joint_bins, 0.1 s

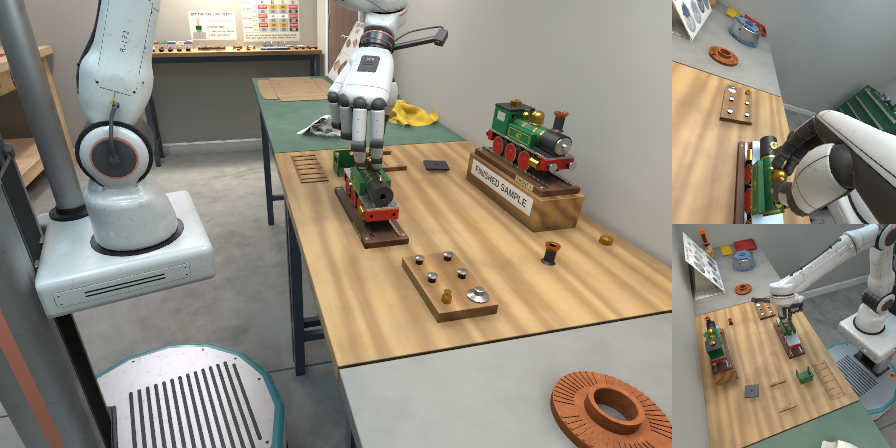R joints 6 12 99 -66 114 95, 490 -167 980, 0 0 -100, -70 -71 0, 17, tips 19 47 176, 35 84 178, 9 86 178, -14 61 79, -31 60 72. Torso joints 422. Base. Camera 89 -829 1260, 39 79 -48, 90 -44 1

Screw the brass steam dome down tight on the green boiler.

128 128 128 128 128 128 39 128 127 128 128 129 128 128 129 128 128 128 128 128 128 128 128 128 128 128
